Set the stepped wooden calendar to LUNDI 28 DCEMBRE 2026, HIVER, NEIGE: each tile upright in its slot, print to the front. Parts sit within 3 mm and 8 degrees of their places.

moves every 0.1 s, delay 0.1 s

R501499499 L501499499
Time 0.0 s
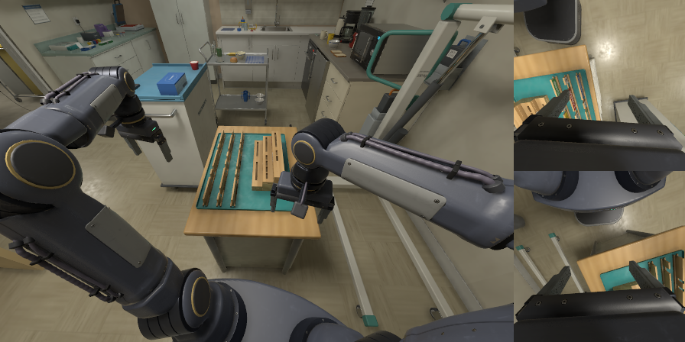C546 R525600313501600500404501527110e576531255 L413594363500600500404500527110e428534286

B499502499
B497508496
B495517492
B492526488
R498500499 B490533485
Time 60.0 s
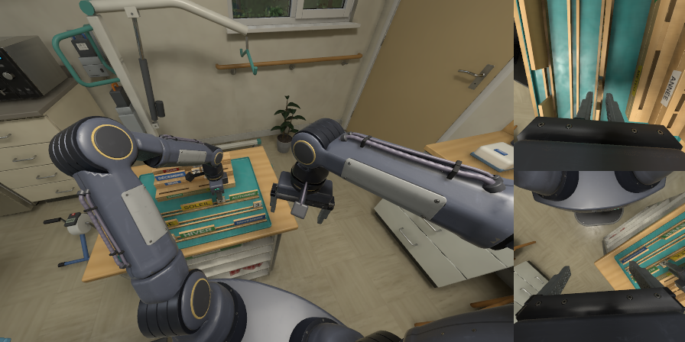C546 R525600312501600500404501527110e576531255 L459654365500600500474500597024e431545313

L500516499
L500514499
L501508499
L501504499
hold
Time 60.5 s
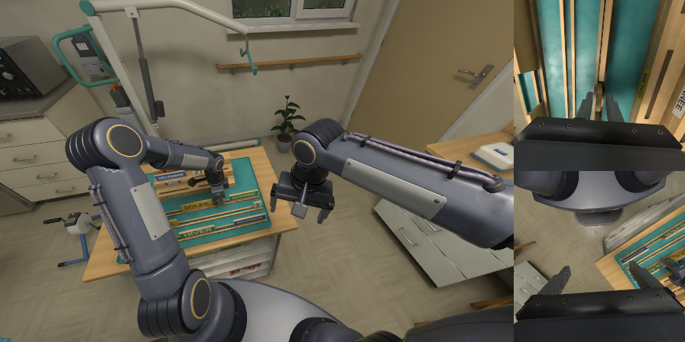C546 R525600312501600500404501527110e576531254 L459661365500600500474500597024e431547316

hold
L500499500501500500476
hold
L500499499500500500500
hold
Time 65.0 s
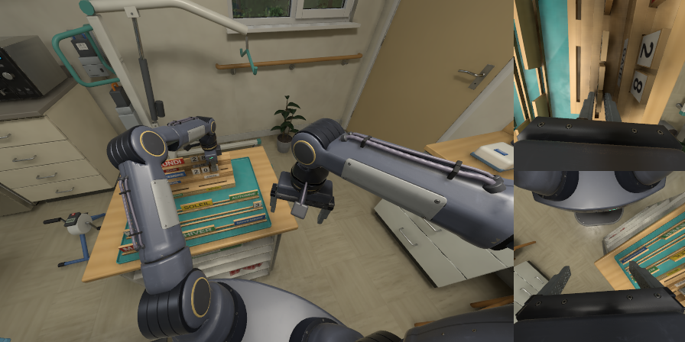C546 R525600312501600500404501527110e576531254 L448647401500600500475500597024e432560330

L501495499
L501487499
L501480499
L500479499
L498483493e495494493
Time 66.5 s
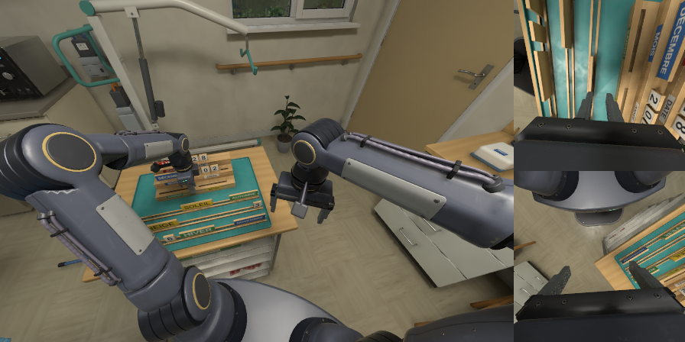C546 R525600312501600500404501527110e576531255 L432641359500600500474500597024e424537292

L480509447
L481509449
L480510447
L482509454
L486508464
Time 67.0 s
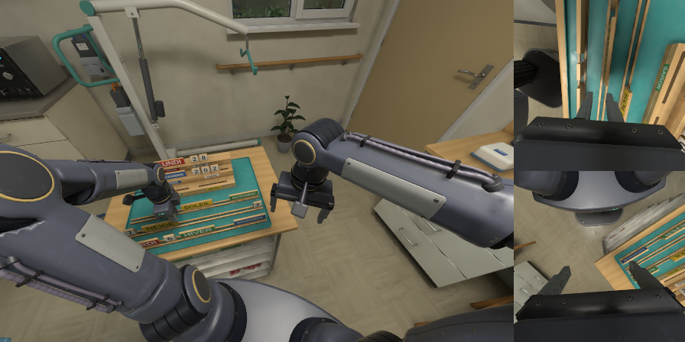C546 R525600313501600500404501527110e576531255 L421647330500600500474500597024e429532275

L491508476
L496508488
L499507496
L500506499
L500504500
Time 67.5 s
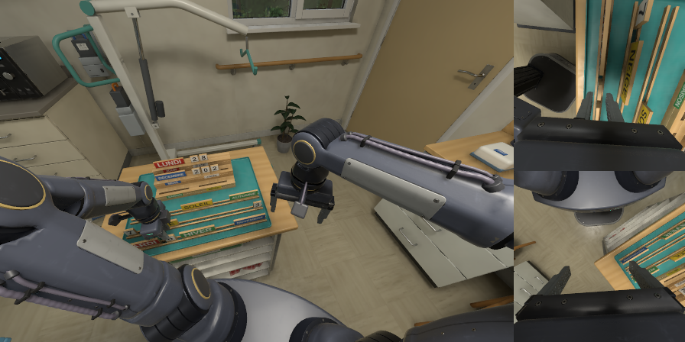C546 R525600313501600500404501527110e576531255 L417651322500600500474500597024e429531274

hold
hold
hold
L500505500
L500511500
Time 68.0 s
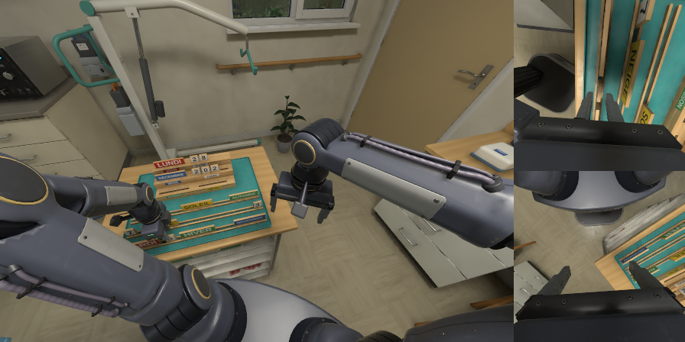C546 R525600313501600500404501527110e576531255 L417653322500600500475500597024e428532276

L500515500
L501516499
L501513499
L500509499
L500504499
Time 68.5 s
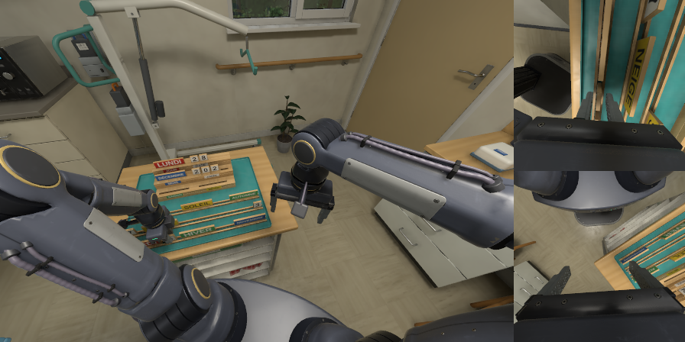C546 R525600313501600500404501527110e576531255 L417660322500600500474500597024e425534283

hold
hold
L500499499500500500476
hold
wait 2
L501499499
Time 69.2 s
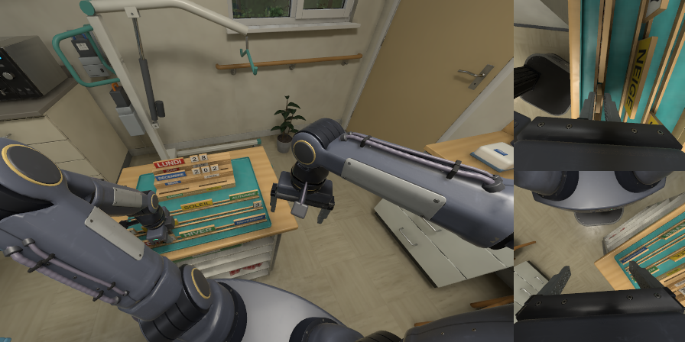C546 R525600313501600500404501527110e576531255 L417661322500600500474500597010e424535283

hold
L501497499
L500488499
L501479500
L504475506
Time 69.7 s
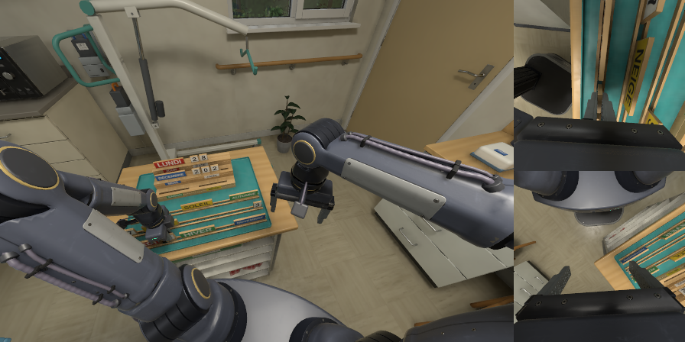C546 R525600313501600500404501527110e576531255 L417656322500600500474500597007e427533279

L508475514
L514477527
L521480537
L524481544
L525482547
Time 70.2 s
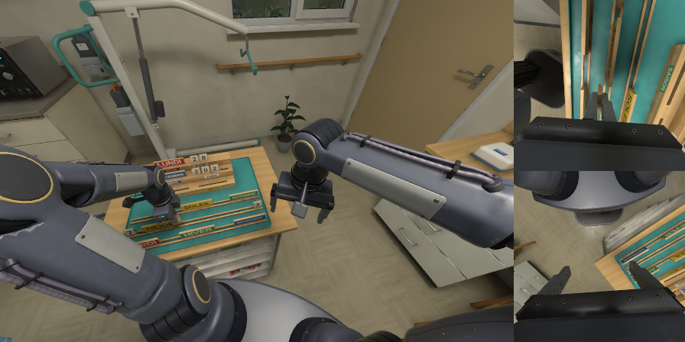C546 R525600313501600500404501527110e576531255 L426644339500600500474500597007e427533281

L525483547
L526484547
L526484547
L526485547e498514535
L525487546
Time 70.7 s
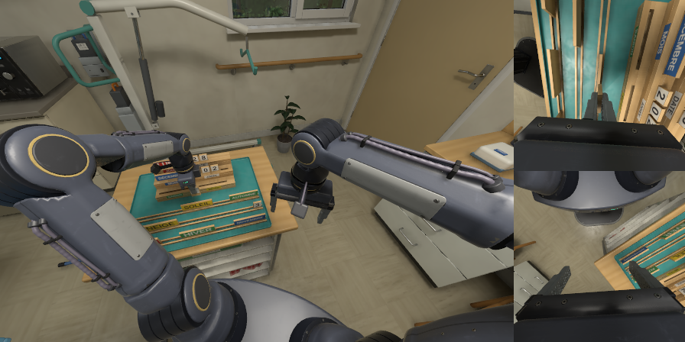C546 R525600313501600500404501527110e576531255 L440636365500600499475501597007e425539298

L524488546
L525489547
L526491547
L525494546
L524498544
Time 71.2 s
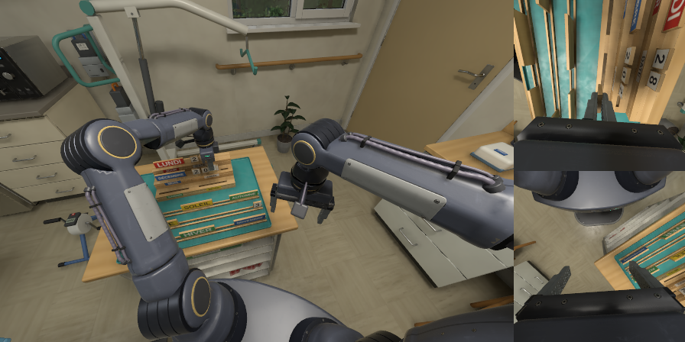C546 R525600312501600500404501527110e576531254 L453631391500600499475501597007e431550319

L519503536
L514508527
L508513515
L504515506
L500512500
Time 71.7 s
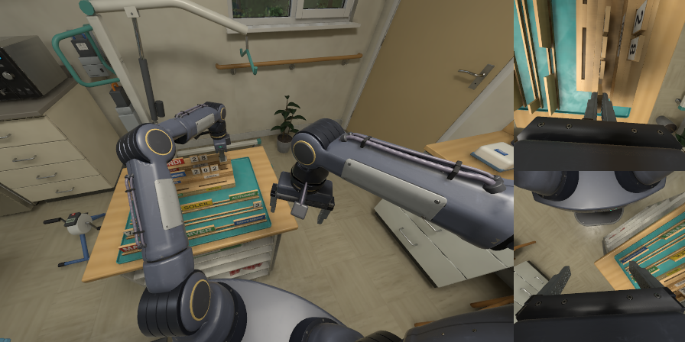C546 R525600312501600500404501527110e576531254 L460636404500600500475500597007e437559331

L499507499
L500503499
hold
hold
hold
L499505498
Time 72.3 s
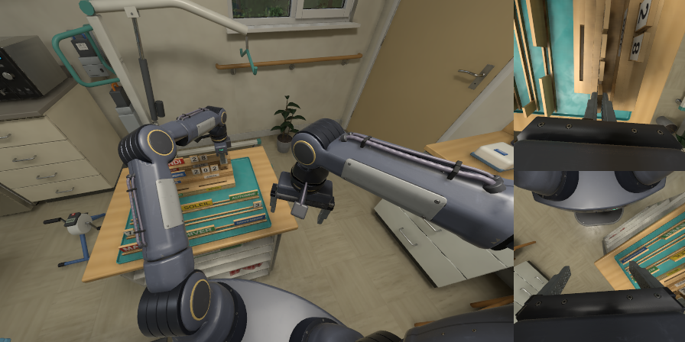C546 R525600312501600500404501527110e576531254 L459639404500600500475500597007e437560331

L498511498
L498514499
L499514499
L500511499
L501509499
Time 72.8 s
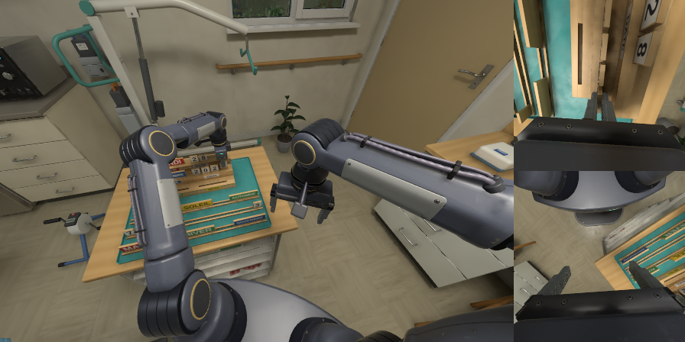C546 R525600312501600500404501527110e576531254 L459645404500600500475500597007e436562333

hold
L500501499
hold
hold
L501499499500500500517
hold
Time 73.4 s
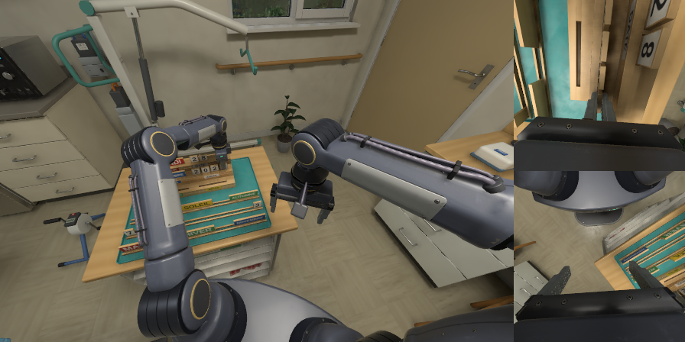C546 R525600312501600500404501527110e576531254 L459647404500600500474500597007e436563333

hold
hold
hold
hold
L500497499
L500486499
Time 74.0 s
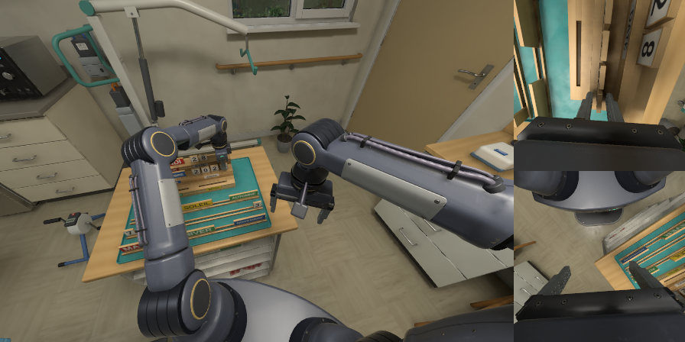C546 R525600312501600500404501527110e576531254 L459647404500600500474500597024e436562333

L500475498
L500473496
L499478492
L496487479
L493492465
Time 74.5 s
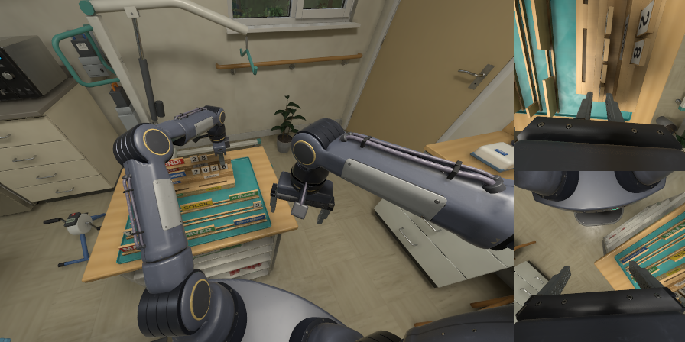C546 R525600312501600500404501527110e576531254 L458637399500600500475500597024e435556327

L490498454
L489502448
L488505444
L487506445
L488508446
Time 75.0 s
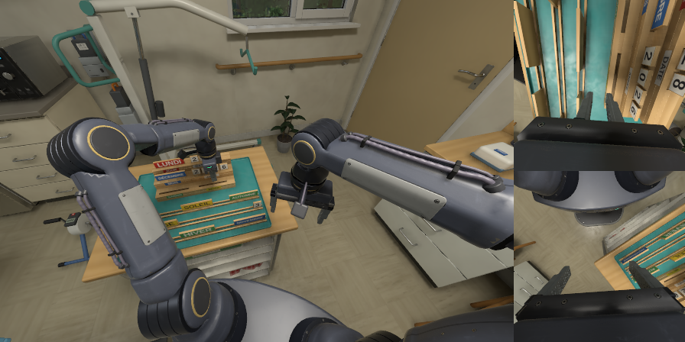C546 R525600312501600500404501527110e576531255 L452638373500600500474500597024e428542307

L488510444
L488510444
L488510445
L488511446
L488511447
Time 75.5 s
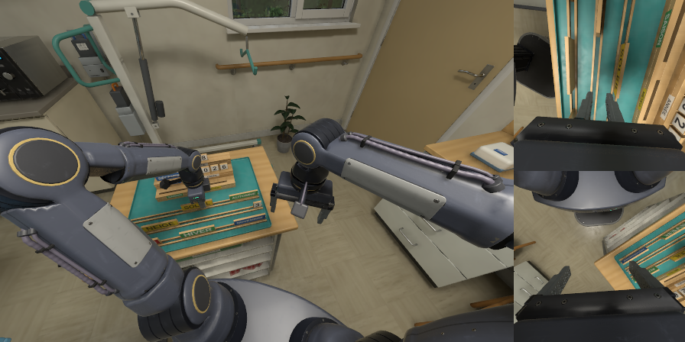C546 R525600313501600500404501527110e576531255 L445644343500600500474500597024e427534286

L491510458
L493510469
L496510482
L499509492
L500507498
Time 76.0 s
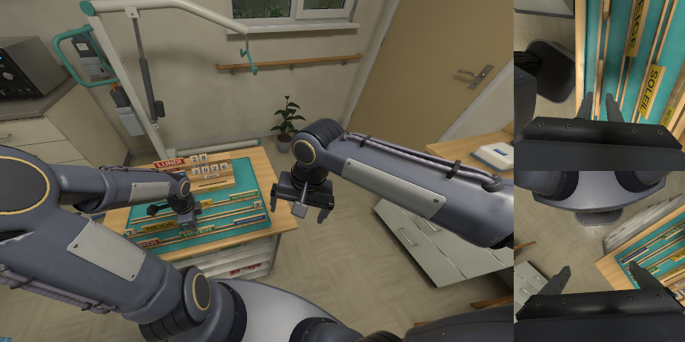C546 R525600313501600500404501527110e576531255 L442650329500600500474500597024e428532279

L500505499
hold
hold
hold
L501505500
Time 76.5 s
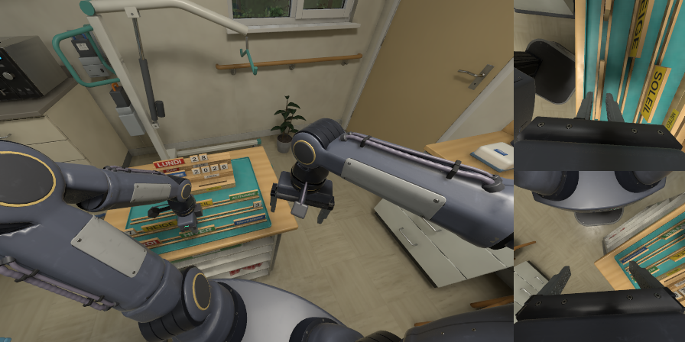C546 R525600313501600500404501527110e576531255 L442651329500600500474500597024e428533280

L501512500
L501517499
L500517499
L500514499
L500510499
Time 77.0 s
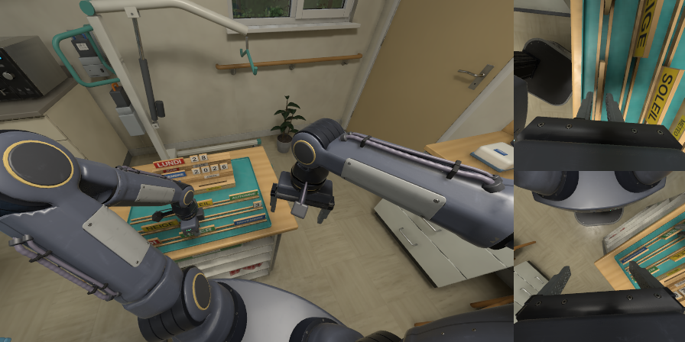C546 R525600313501600500404501527110e576531255 L442659329500600500474500597024e426535289

hold
hold
hold
L501499499500500500476
hold
hold
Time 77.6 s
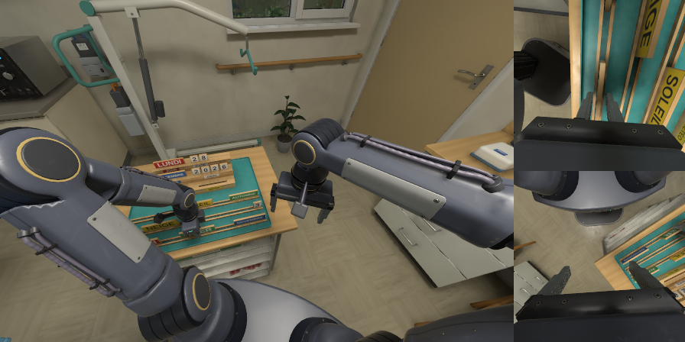C546 R525600313501600500404501527110e576531255 L442661329500600500474500597024e426536290

hold
hold
hold
L500496499
L500488499
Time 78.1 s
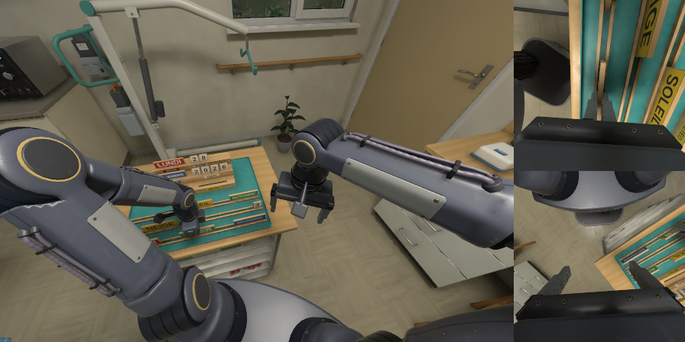C546 R525600313501600500404501527110e576531255 L442660329500600500474501597007e426536290

L499481500
L498477501
L492476509
L484477520
L477479530
